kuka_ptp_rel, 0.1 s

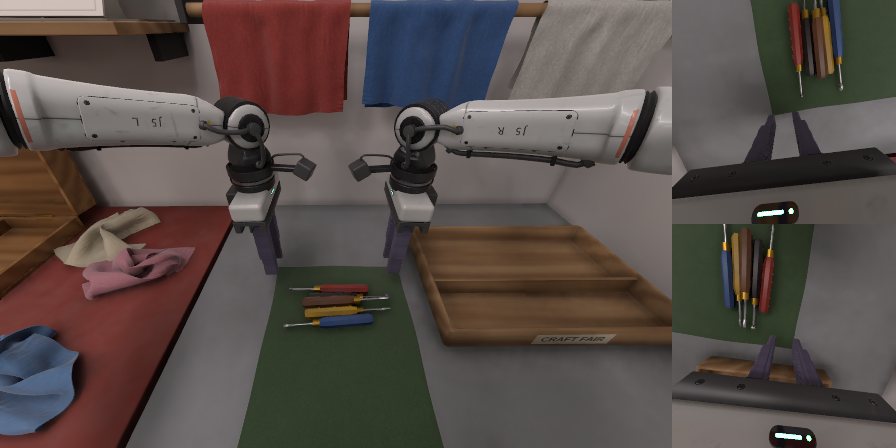R joints 110 22 -112 78 -68 79 -39, 532 -109 43, 0 4 -100, 100 1 0, 31. L joints 115 22 -119 80 -62 75 -41, 527 121 47, 0 -3 -100, -100 0 0, 32. Torso joints 209. Base. Camera 157 0 412, 80 0 -60, 0 -100 0

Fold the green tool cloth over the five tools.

R: PTP_REL {A1 -0.45, A2 0.11, A3 -0.23, A4 0.16, A5 -0.35, A6 -0.53, A7 0.03}
L: PTP_REL {A1 -0.79, A2 -0.65, A3 -0.12, A4 -0.21, A5 -0.40, A6 -0.73, A7 0.46}
